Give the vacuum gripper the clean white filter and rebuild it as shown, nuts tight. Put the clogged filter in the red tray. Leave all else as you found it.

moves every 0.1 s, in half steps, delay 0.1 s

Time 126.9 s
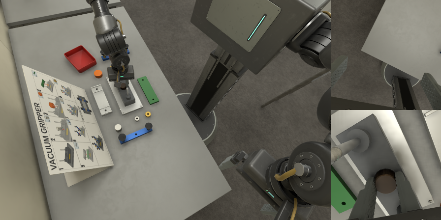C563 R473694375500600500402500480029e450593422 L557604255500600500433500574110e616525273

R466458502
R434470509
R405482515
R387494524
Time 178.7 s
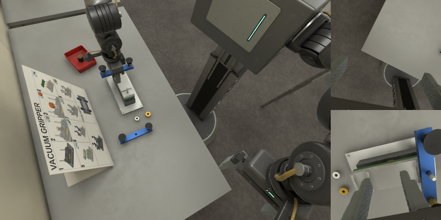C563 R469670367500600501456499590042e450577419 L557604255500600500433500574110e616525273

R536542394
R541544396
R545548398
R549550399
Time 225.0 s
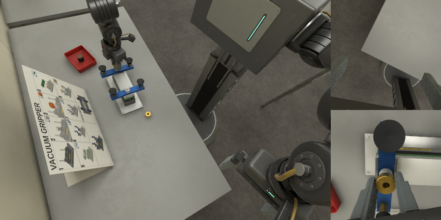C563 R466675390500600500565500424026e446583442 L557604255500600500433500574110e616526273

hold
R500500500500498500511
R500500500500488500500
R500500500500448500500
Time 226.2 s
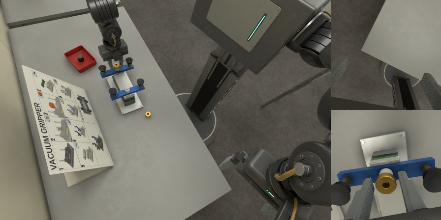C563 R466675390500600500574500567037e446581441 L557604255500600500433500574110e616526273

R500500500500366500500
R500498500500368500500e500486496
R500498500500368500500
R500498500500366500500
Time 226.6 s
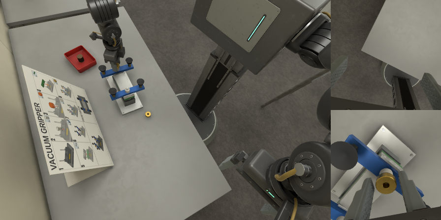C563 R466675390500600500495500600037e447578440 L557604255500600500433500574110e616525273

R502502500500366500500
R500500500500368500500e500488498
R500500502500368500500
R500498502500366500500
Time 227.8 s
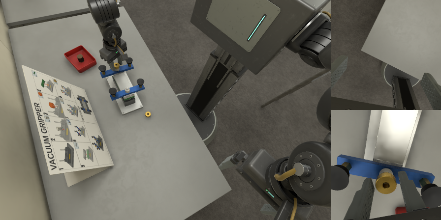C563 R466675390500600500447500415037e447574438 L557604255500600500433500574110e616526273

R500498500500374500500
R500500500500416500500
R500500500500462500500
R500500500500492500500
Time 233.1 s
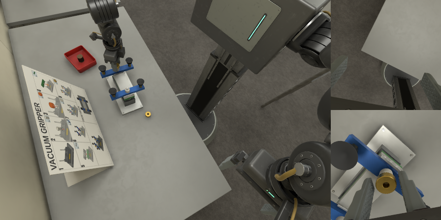C563 R466676390500600500495500600038e447579440 L557604255500600500433500574110e616525273

R500500500500366500500
R500498500500366500500
R500498500500366500500
R500498500498368500500e502490498
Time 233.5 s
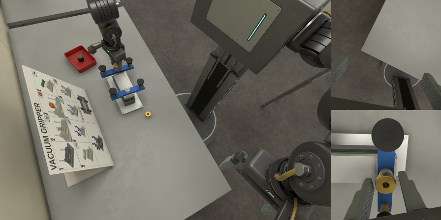C563 R466676390500600501427500568038e447578439 L557604255500600500433500574110e616525273

R500500500498366500500
R500500500500366500500
R500500500500368500500e502490494
R500500500500366500500
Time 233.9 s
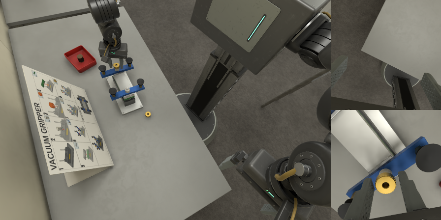C563 R466676390500600500403500476038e447576439 L557604255500600500433500574110e616526273

R500500500500368500500
R500500502500366500500e502486494
R500500502500366500500
R500498500500366500500
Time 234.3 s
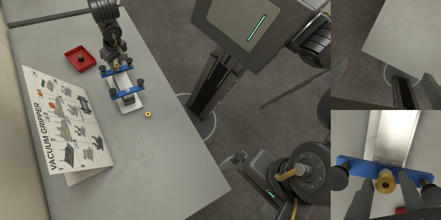C563 R466675390500600500457500410038e447573438 L557604255500600500433500574110e616525273

R502500500502376500500
R502500500500416500500
R500500500
hold
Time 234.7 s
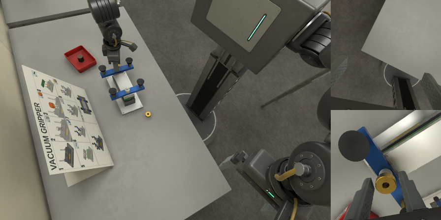C563 R466676390500600500515500401038e447572437 L557604255500600500433500574110e616525273

hold
R500500500502500500500
hold
hold
hold
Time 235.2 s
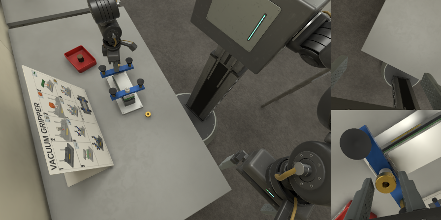C563 R466675390500600500515500401038e447572437 L557604255500600500433500574110e616525273

R500500502500504500480
R500500502498512500500
R500500500498550500500
R502500500500592500500e500504500
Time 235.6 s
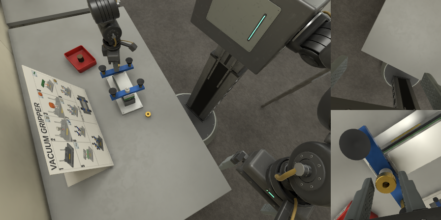C563 R466676390500600500510500400027e447573438 L557604255500600500433500574110e616525273

R502500500500622500500
R502500500500630500500
R502500500500634500500e498512506
R502500500500634500500
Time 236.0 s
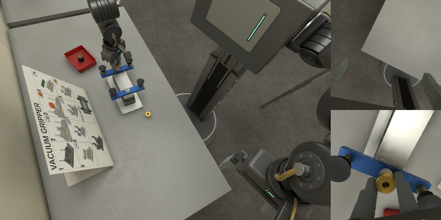C563 R466676390500600500437500423027e447574438 L557604255500600500433500574110e616525273

R500500500500632500500e498506506
R500500500500634500500
R500500500500634500500
R500500500500634500500e498510506
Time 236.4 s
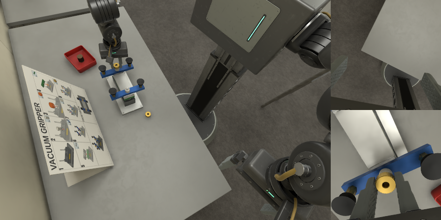C563 R466676390500600500401500489027e447576439 L557604255500600500433500574110e616526273

R500500500500632500500
R500500500500632500500
R500500500500634500500e500506502
R500500500500632500500
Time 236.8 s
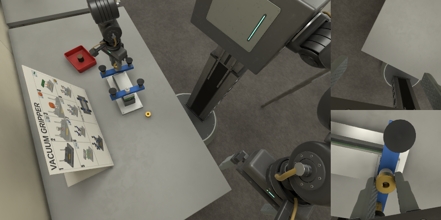C563 R466676390500600500428500570027e447578440 L557604255500600500433500574110e616525273

R500500500500632500500
R500500500500634500500
R498500500500636500500e500508504
R498500500500634500500
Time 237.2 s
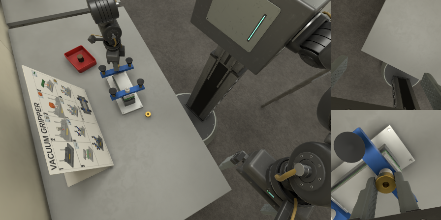C563 R466676390500600500519500598027e446580441 L557604255500600500433500574110e616525273

R498500500500634500500
R500500500500632500500e500506502 Le500502500
R500500500500634500500
R500500502500632500500
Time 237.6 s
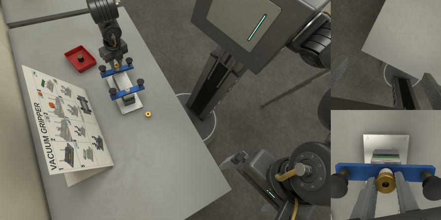C563 R466676390500600500582500557027e446581441 L557604255500600500433500574110e616525273

R500500502500632500500
R500500502500634500500e498508502
R500500502500634500500
R500500502500626500500
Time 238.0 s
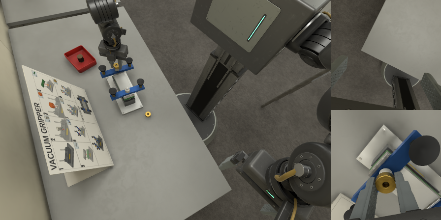C563 R466676390500600500593500463027e446583442 L557604255500600500433500574110e616525273

R500500502500586500500
hold
R500500500500508500500
hold
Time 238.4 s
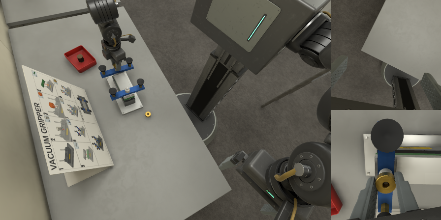C563 R466676390500600500564500424027e446584443 L557604255500600500433500574110e616525273

hold
R500500500500496500510
R500500502500488500500
R500500502500452500500e500490498
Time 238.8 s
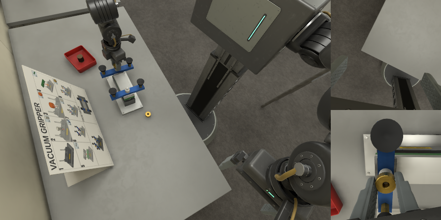C563 R466676390500600500566500425037e446584443 L557604255500600500433500574110e616525273

R502500500500414500500
R502498498500386500500
R502498500500376500500
R500500500500374500500e500488496
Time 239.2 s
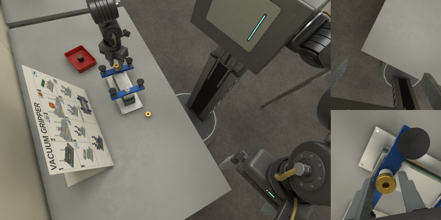C563 R466676390500600500596500471037e446583442 L557604255500600500433500574110e616525273

R500500500500374500500
R500500500500374500500
R500498500500374500500
R500500500500374500500e500490496
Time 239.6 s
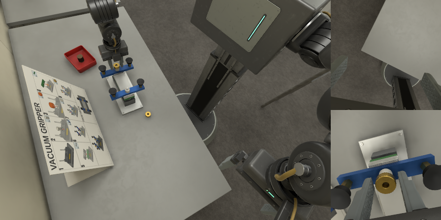C563 R466676390500600500579500561037e446581441 L557604255500600500433500574110e616526273

R500500500500374500500
R500500500500374500500
R500498500500376500500e500488496
R500498500500376500500
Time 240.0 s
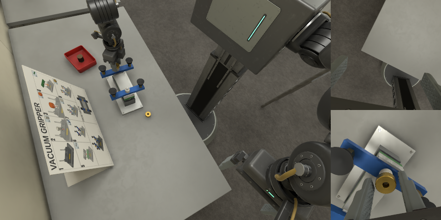C563 R466676390501600500509500600037e446580440 L557604255500600500433500574110e616525273

R500500500498374500500
R500502500498374500500
R500500502500376500500e500490498
R500500502500374500500
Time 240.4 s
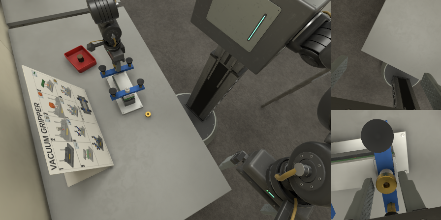C563 R466676390500600500432500573037e447578440 L557604255500600500433500574110e616525273

R500500500500374500500
R500500498500372500500e500488496
R500498500500382500500
R500498500500420500500
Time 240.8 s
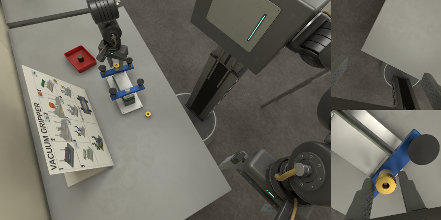C563 R466676390500600500400500509037e447577439 L557604255500600500433500574110e616525273

hold
R500500500
R500500500500500500500
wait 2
R500500500500504500480
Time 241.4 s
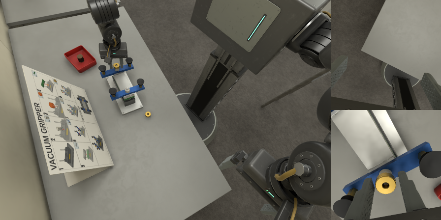C563 R466676390500600500401500484037e447576439 L557604255500600500433500574110e616525273

R500500502500514500500
R500500502500550500500
R500500502500590500500e500504502
R500500502500618500500
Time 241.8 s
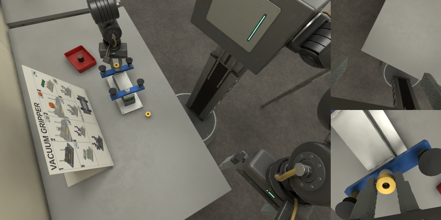C563 R466676390500600500400500504027e447577439 L557604255500600500433500574110e616525273

R500500502500626500500
R500500500500630500500e500508502
R500500500500628500500
R500500500500630500500
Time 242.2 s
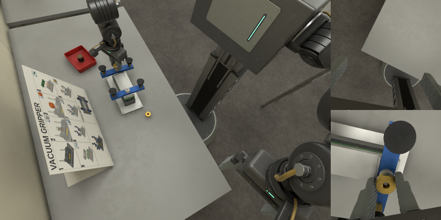C563 R466676390500600500436500577027e447578440 L557604255500600500433500574110e616525273

R500500500500630500500
R502500500500628500500e500506502
R502500500500626500500
R502500500500606500500
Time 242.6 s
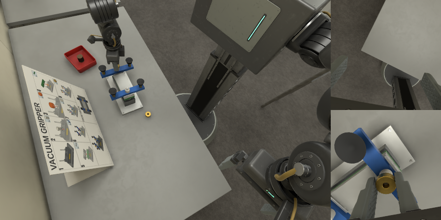C563 R466676390500600500506500600027e446580441 L557604255500600500433500574110e616525273

R502500500500584500500
R502500500500570500500
R500500500500568500500
R500500500500568500500e500500498 Le500502500
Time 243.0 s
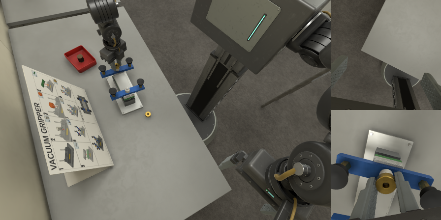C563 R466676390500600500567500575027e446581442 L557604255500600500433500574110e616525273

R500500500500566500500
R500500500500552500500
R500500500500536500500
R500500500500490500500
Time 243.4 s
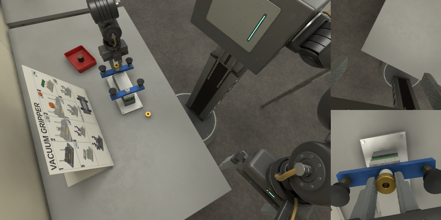C563 R466676390500600500589500545027e446581442 L557604255500600500433500574110e616526273

hold
hold
hold
hold
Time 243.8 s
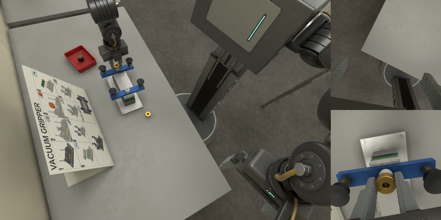C563 R466676390500600500586500550027e446582442 L557604255500600500433500574110e616526273

R500500500500526500500
R500500500500550500500
R500500500500560500500
R500500500500548500500
R500500500500530500500
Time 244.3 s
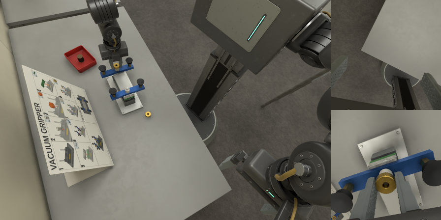C563 R466676390500600500597500525028e446583442 L557604255500600500433500574110e616526273

hold
hold
hold
R500500500500522500500e500496500
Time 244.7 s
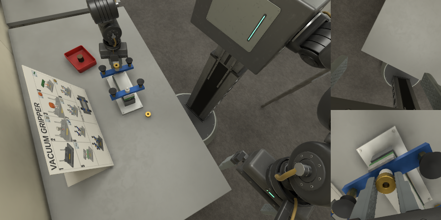C563 R466676390500600500599500517027e446583442 L557604255500600500433500574110e616526273

R500500500500542500500
R500500500500548500500
R498500500500538500500
R498500502500524500500
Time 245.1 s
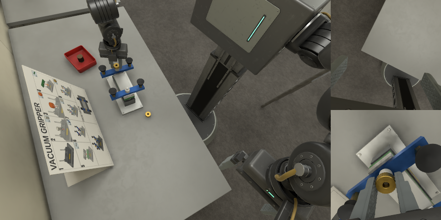C563 R466676390500600500600500495027e446583442 L557604255500600500433500574110e616526273

R500500500
R500500500500506500500
hold
hold
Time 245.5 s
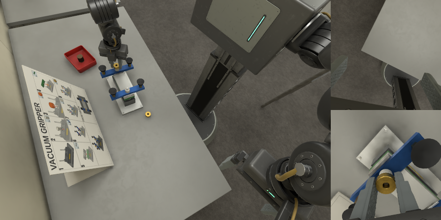C563 R466676390500600500599500488027e446583442 L557604255500600500433500574110e616526273

R498500500500504500517
hold
hold
hold
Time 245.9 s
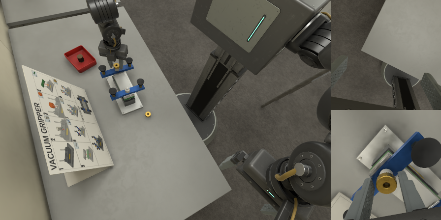C563 R466676390500600500599500487043e446583442 L557604255500600500433500574110e616526273

R502488500500500500500e500482498
R502468500e502456494
R501450486500488500500e503444484
R502446464500470500500
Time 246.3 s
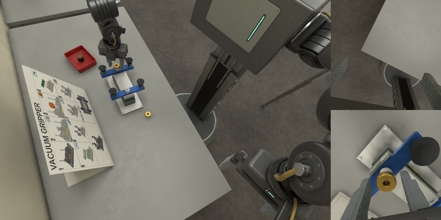C563 R466674390500600500599500487044e446580442 L557604255500600500433500574110e616526273

R507454434500446500500
R511466405500420500500
R520484391500400500500
R534496386500390502500e530484378
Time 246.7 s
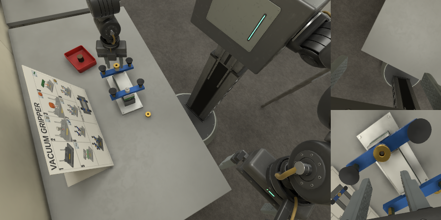C563 R467665379500600500598500519044e448572432 L557604255500600500433500574110e616526273

R550510393500384502500e534490382
R565520404500382502500e540498386
R578532418500384500500e544512392
R587542431500388500500
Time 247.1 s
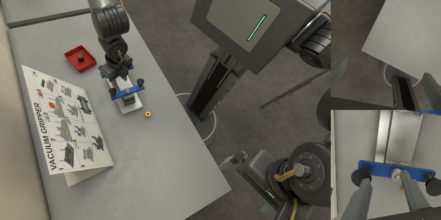C563 R477667357500600500551500586044e456571404 L557604255500600500433500574110e616526273

R589554447500396500500
R590566461500406500500
R585576471498420500500
R577586480498432500500
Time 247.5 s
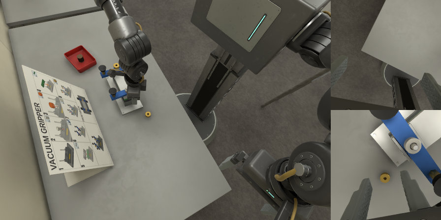C563 R492676347500600501493499600044e463576391 L557604255500600500433500574110e616525273

R561592489498450500500
R540590494500468500500
R520576499500484500500
R508556500
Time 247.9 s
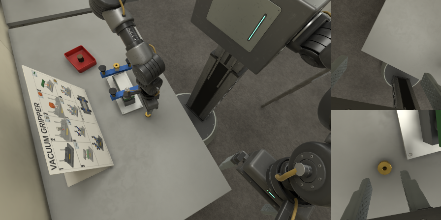C563 R504693344500600500458500591044e471588381 L557604255500600500433500574110e616525273

R502532500498498500500
hold
hold
hold
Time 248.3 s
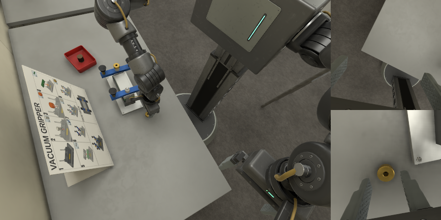C563 R505701344500600500455500589044e472595380 L557604255500600500433500574110e616525273

hold
R500514500
R498526500500502498500
R500534500
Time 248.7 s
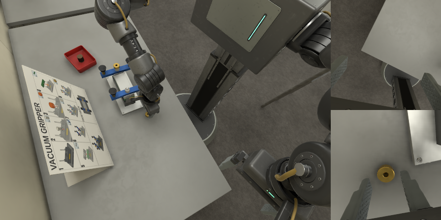C563 R505703344500600500455500589044e472597381 L557604255500600500433500574110e616525273

R498530498
R500528500
R500522500
R500512500
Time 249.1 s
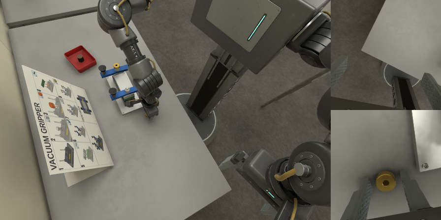C563 R505708344501600500456500590044e473601381 L557604255500600500433500574110e616525273

hold
hold
hold
R500500500500500500474
hold
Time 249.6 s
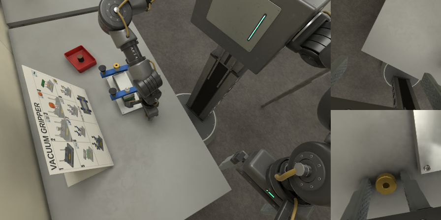C563 R505709344501600500456500590040e473601381 L557604255500600500433500574110e616525273

hold
hold
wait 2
R500490500500496500500
R498470500500490500500
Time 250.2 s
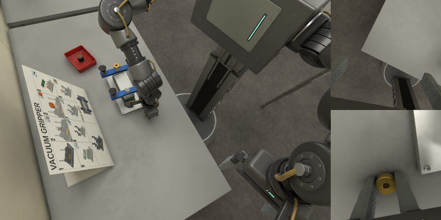C563 R505709344501600500456500590027e474601381 L557604255500600500433500574110e616525273

R486444499500468500500
R470422500500436500500
R458414500500406500500e480402509
R454420504500392500500e477416517
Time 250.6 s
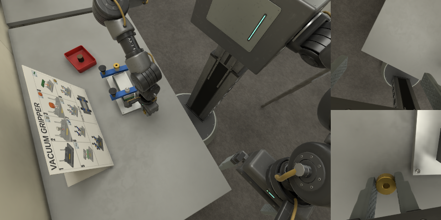C563 R502698344500600500432500573027e471593381 L557604255500600500433500574110e616525273

R456430506500390500500e477434525
R458436510500388500500e478438529
R459442514500388500500e487432523
R463444518500386500500e489428525
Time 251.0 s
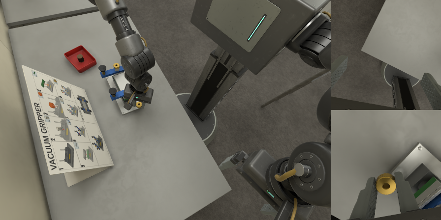C563 R493684345500600500400500509027e467578385 L557604255500600500433500574110e616526273

R467448522500386500500e484450533
R469450526500386500500e482458537
R470456530500386500500e480468539
R472460532500388500500e480468541
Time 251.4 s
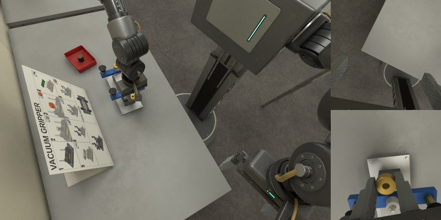C563 R487674349500600500421500438027e464567391 L557604255500600500433500574110e616526273

R476466535500388500500e482470541
R480472537500392500500e478482545
R484484537500404500500e480494539
R488496531502424500500
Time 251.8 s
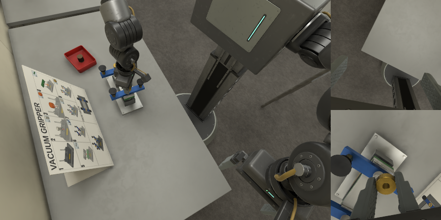C563 R482668357500600499490500401027e459562402 L557604255500600500433500574110e616526273

R491508522502446500500
R495516514500466500500
R498516506500484500500
hold
